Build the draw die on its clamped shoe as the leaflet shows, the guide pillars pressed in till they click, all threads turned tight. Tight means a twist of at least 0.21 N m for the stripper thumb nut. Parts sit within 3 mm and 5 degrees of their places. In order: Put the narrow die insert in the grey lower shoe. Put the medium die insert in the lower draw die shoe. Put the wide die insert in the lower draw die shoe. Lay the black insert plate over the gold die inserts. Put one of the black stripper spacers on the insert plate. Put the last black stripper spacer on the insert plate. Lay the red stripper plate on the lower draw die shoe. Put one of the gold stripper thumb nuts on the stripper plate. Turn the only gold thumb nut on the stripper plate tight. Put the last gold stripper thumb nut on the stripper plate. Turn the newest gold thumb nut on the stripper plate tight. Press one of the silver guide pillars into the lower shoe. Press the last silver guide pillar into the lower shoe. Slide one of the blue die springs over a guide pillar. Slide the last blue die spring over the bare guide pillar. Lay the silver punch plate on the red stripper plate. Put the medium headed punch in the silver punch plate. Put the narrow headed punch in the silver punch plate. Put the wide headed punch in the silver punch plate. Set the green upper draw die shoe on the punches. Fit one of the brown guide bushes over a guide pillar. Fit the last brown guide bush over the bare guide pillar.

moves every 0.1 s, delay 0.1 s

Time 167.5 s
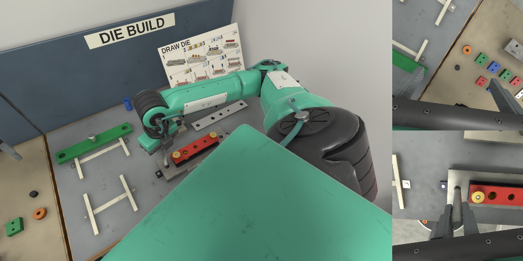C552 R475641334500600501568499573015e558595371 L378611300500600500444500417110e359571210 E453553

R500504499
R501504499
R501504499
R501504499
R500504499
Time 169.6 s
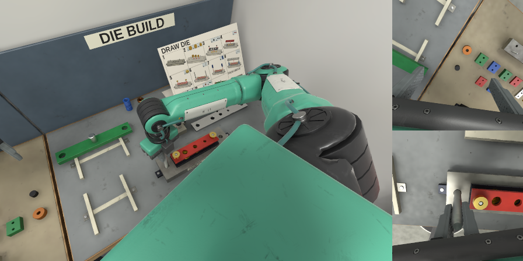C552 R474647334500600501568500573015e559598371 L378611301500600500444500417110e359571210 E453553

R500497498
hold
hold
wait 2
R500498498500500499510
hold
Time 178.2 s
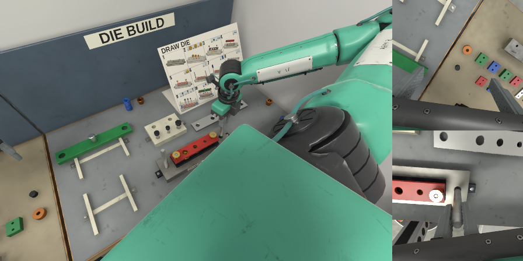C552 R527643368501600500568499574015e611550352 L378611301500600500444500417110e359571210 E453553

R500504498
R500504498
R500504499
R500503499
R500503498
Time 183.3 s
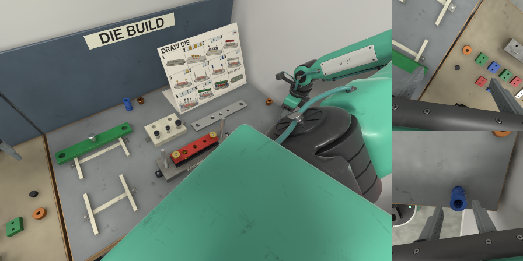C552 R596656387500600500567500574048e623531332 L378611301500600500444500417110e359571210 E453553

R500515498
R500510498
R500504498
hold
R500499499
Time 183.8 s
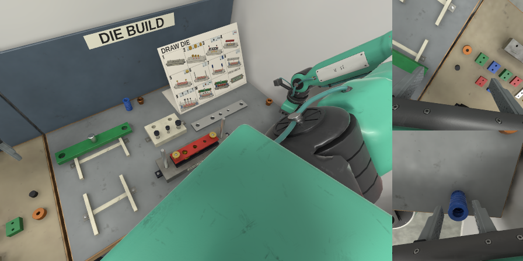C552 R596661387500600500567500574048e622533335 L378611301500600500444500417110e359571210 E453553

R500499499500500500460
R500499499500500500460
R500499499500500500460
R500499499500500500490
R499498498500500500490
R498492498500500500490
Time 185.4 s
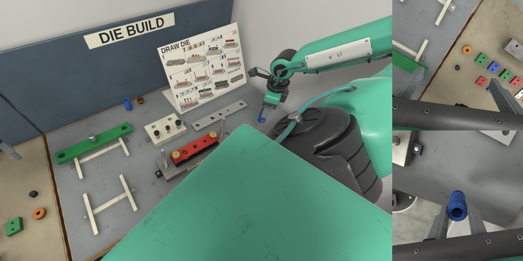C552 R564638378500600501535499594030e622528332 L378611301500600500444500417110e359571210 E453553

R451473485500483500500
R452474485500484501500e495521517
R452475485500485501500
R456479486500486501500
R462484488500489500500
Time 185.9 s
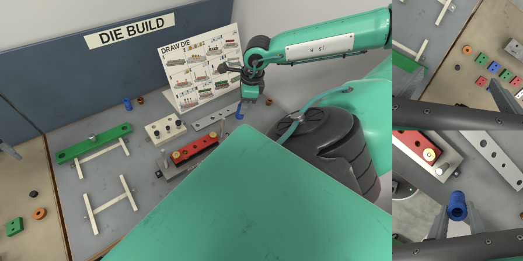C552 R538625371499600501506499600030e619538341 L378611301500600500444500417110e359571210 E453553

R472491491500493500500
R482497494500496500500
R492500496500498501500
hold
hold
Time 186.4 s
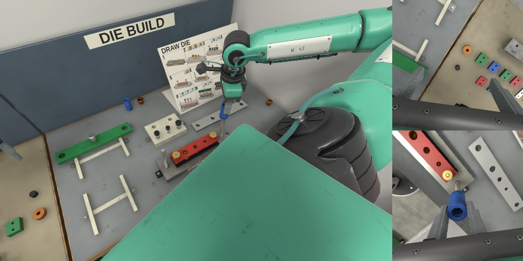C552 R527622368499600501496499600030e616544347 L378611300500600500444500417110e359571210 E453553

hold
R502501500500500499500
R503504501500500498500
R502506500
R501507498
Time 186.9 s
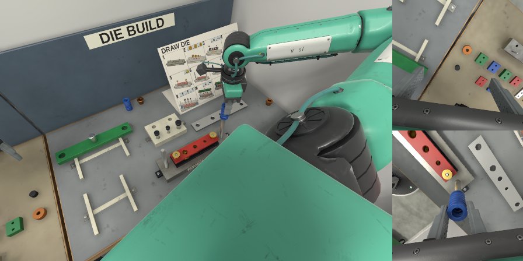C552 R528624368500600501496499600030e615544347 L378611301500600500444500417110e359571210 E453553

R500507498
R500509498
R500513498
R500516498
R500518499
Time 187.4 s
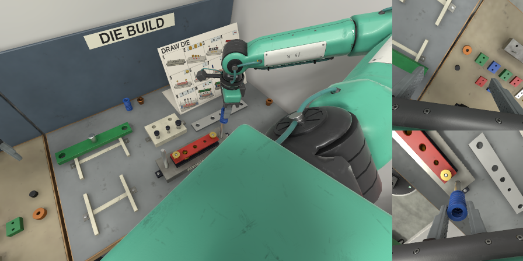C552 R528630368500600500496500600030e614546349 L378611301500600500444500417110e359571210 E453553

R500519499
R500519499500500500500
R500519498
R500519498
R500519498
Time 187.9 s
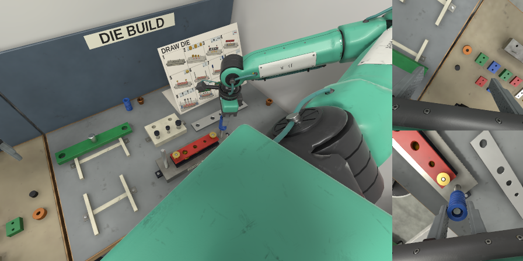C552 R528641368500600500496500600030e611550352 L378611301500600500444500417110e359571210 E453553

R500519499
R500518499
R500516498
R500514498
R500510499
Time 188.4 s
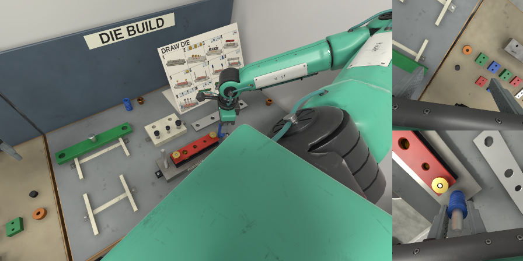C552 R528651368501600500496500600030e609554354 L378611301500600500444500417110e359571210 E453553

R500506499
hold
hold
R500500498500500500510
R500500498500500500509
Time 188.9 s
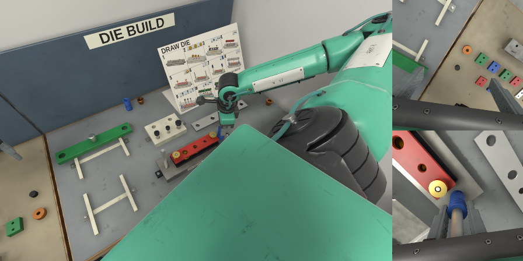C552 R528654368500600500496500600038e608555355 L378611301500600500444500417110e359571210 E453553

R500499499
R501498499
R501497499
R500491498
R500482499
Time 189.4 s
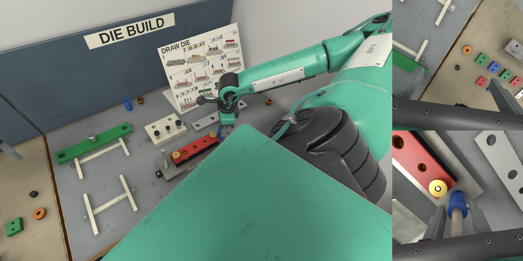C552 R528653368500600500496500600039e609555355 L378611301500600500444500417110e359571210 E453553

R500474499
R500470499
R500468499
R500468498
R499470499500499500500
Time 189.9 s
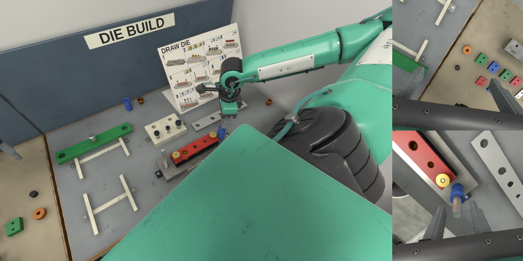C552 R528638368500600500496500600039e612548351 L378611301500600500444500417110e359571210 E453553

R496475500500498499509
R488484504500496499500
R478494509500493499500
R467501513500488499500
R459503517500485499500
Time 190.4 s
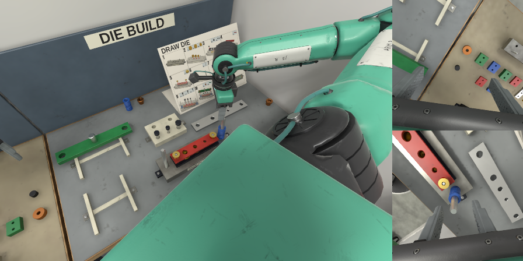C552 R519631372502600500484500599048e607556356 L378611301500600500444500417110e359571210 E453553

R455504518500483499500
R455504518501482499500e455541526
R455504517502481499500
R456504517502481499500
R458506517501481498500
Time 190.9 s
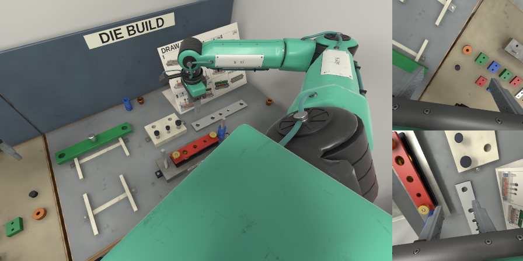C552 R495634382504600502453500588048e585576369 L378611300500600500444500417110e359571210 E453553

R459506517501481499500
R459506516502481499500
R460505516502481499500
R460505516502481499500
R460506516502481500500
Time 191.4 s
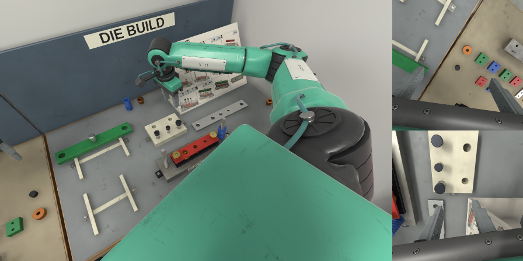C552 R473638392506600505425501566048e562586374 L378611300500600500444500417110e359571210 E453553

R459506517502481500500
R459506517502481500500
R459506517502481499500
R459507517502481499500
R457507518502481500500
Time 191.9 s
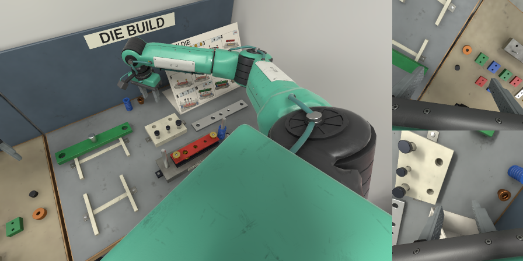C552 R451642402505599509407501536048e540588375 L378611300500600500444500417110e359571210 E453553

R456508518502481501500
R455509518502482501500
R455510518503483500500
R460510517502485500500
R467509514502488501500
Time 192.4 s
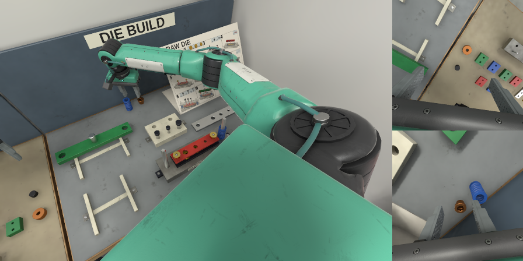C552 R428647412502599513400501504048e515587372 L378611300500600500444500417110e360571210 E453553

R479508509502492501500
R489507504501495501500
R496504502
hold
hold
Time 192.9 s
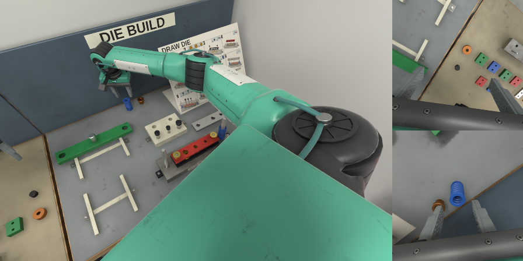C552 R421651415500599514400500496048e507587369 L378611300500600500444500417110e359571210 E453553

hold
hold
hold
R502499499
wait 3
R501505499500499500500
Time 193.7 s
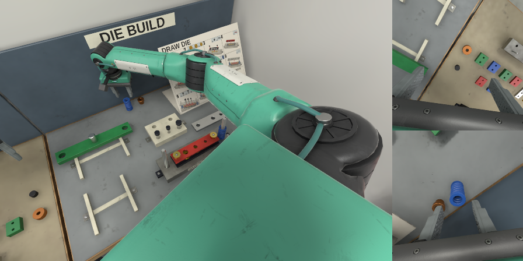C552 R422651415500599514400500496048e507587369 L379611300500600500444500417110e359571210 E453553

R501512499
R501517498
R501518498
R501516499
R501511499
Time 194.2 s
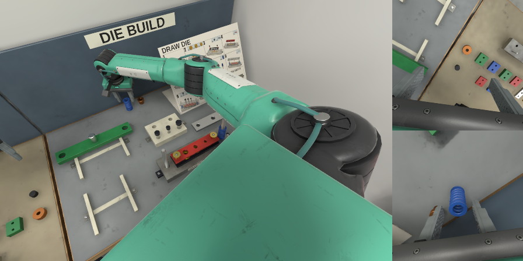C552 R422659414500599514400500495048e506591367 L379611300500600500444500417110e360571210 E453553

R501505499
hold
hold
R501499499500500500460
R501499499500500500460
R500498499500500500460
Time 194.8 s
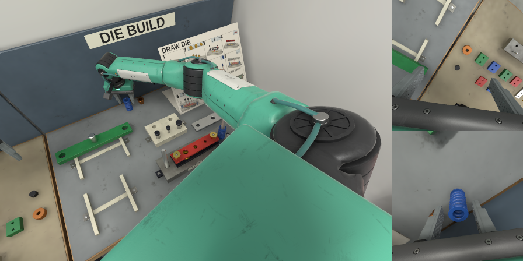C552 R422661415500599514400500495032e505591367 L379611300500600500444500417110e360571210 E453553

R501498499500500500490
R501497498500500501490
R502493498500500501490
R503487496500501500500
R509483488501502500500
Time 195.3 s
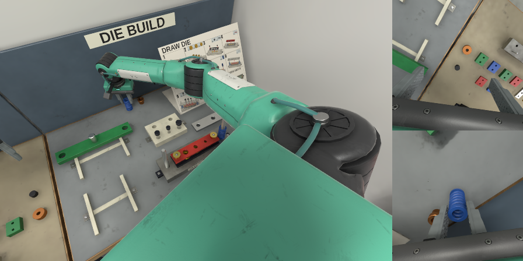C552 R422660414499599514400500495030e507591368 L379611300500600500444500417110e360571209 E453553

R515481478501503500500
R522478467500505500500
R526476460499507500500
R529476457499508500500
R529476457499508500500e530502505
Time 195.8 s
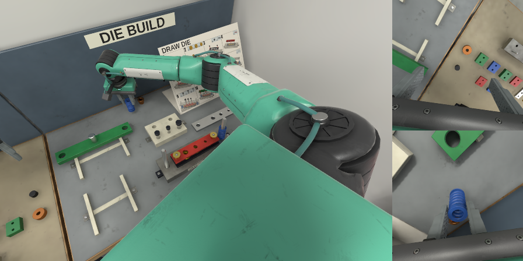C552 R432649399500599515400499504030e525590374 L379611300500600500444500417110e359571209 E453553

R529477456499508499500
R529478455499509499500
R529477456500509500500
R530478455500509500500
R530478455499509500500
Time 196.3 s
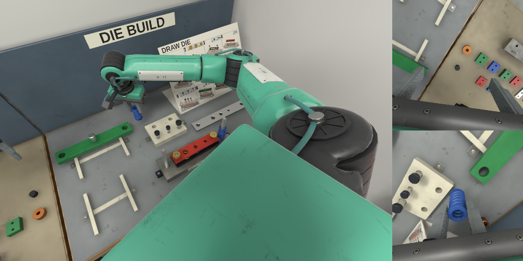C552 R447637377502599515402499519030e539589375 L378611300500600500444500417110e359571210 E453553

R529479455499509500500
R529479456500509499500e511493502
R529480455500509499500e509480506
R530480455500509500500e508474507
R530481455499508500500e506475506
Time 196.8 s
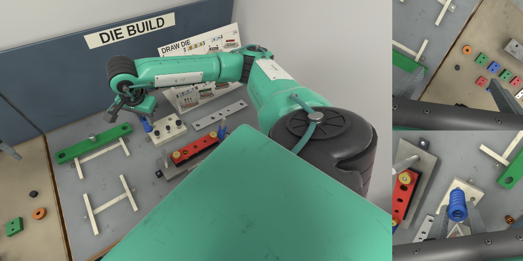C552 R462627354504599514406499535030e547582377 L378611300500600500444500417110e359571210 E453553

R528483457499507499500e501482504
R525487462499506499500e499480504
R518493471500504500500e498486503
R511498481500503500500
R505500490
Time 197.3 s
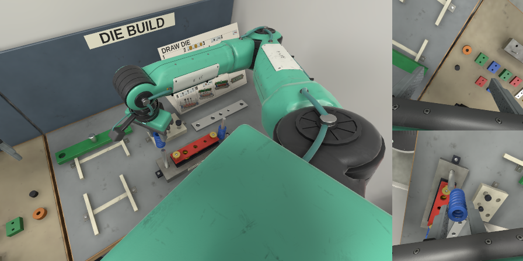C552 R474621335505599514410499544030e547575379 L378611300500600500444500417110e359571210 E453553

hold
hold
hold
R500502499
R499505498499500499500
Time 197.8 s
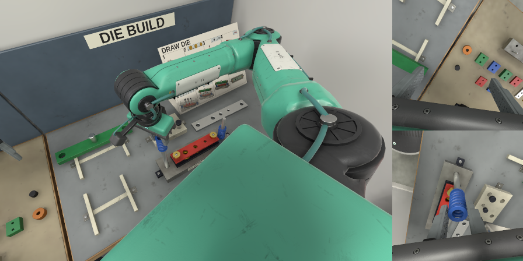C552 R475622334506599513411499545030e547575379 L378611300500600500444500417110e359571210 E453553

R499507498
R500507499
R501508500
R501509499
R501513499
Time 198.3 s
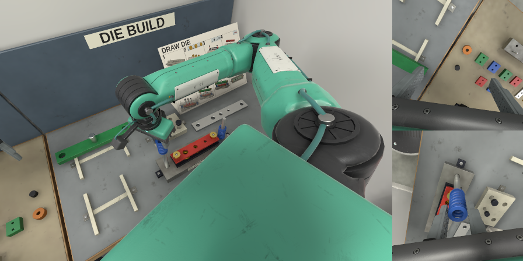C552 R474627334507599512411501545030e547577379 L378611300500600500444500417110e359571210 E453553

R500517499
R500519499
R501519498
R501519498
R500519499
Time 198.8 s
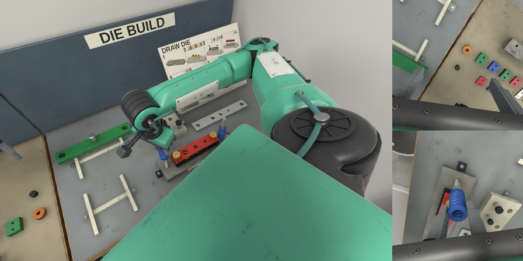C552 R474637334507599513411500545030e548582377 L378611300500600500444500417110e359571210 E453553

R500519499
R500519499
R501520499
R501519499
R500516498
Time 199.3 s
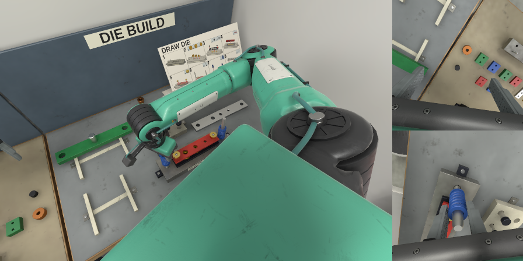C552 R474648334507599512411501545030e549587376 L378611300500600500444500417110e359571210 E453553

R500514498
R500511499
R501507499
hold
hold
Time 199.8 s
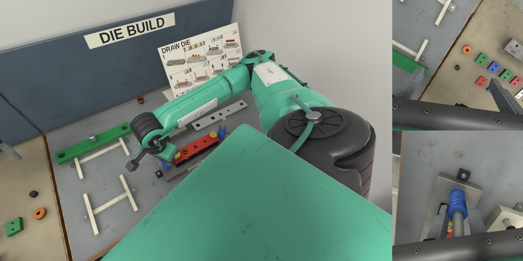C552 R475654334507599512411500545030e549589375 L378611300500600500444500417110e359571210 E453553

R500499499
hold
R500499499500500500510
R500499499500500500509
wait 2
R501497499
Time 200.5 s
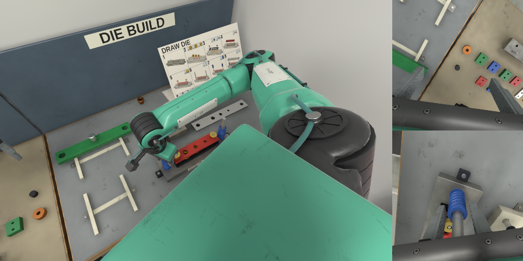C552 R474654334507599512411501545039e549589375 L378611300500600500444500417110e359571210 E453553

R501491499
R501483499
R500476499
R500471499
R501469499e497484505
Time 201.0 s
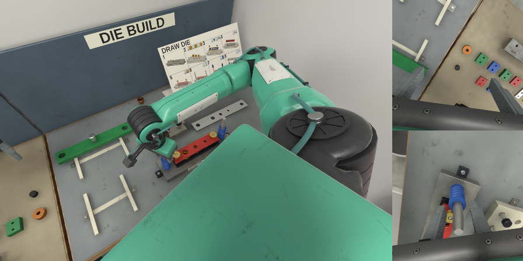C552 R474644334507599512411500545039e549586376 L378611300500600500444500417110e359571210 E453553

R502472500
R505481505500501500500
R510491511500502500527
R518499521499504500500
R525505529499506501500
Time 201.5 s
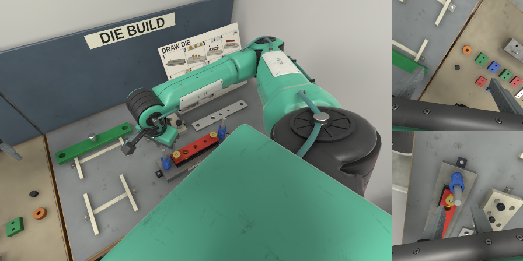C552 R479636339507599512412501548064e556579377 L378611300500600500444500417110e359571210 E453553

R531509535498508501500
R533511538498508501500
R533512539498509502500
R532513539499509502500
R532513539499510501500
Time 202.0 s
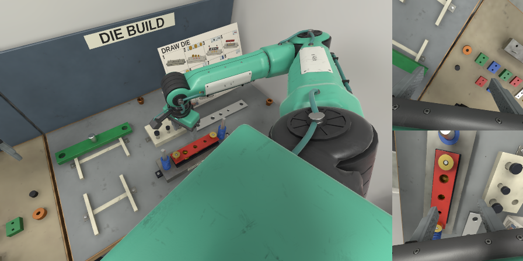C552 R495642359506600507421500561066e582572371 L378611300500600500444500417110e359571210 E453553

R532514539498510501500
R532514539498510502500
R532514538499510502500
R532515538499510502500
R532515538499509502500
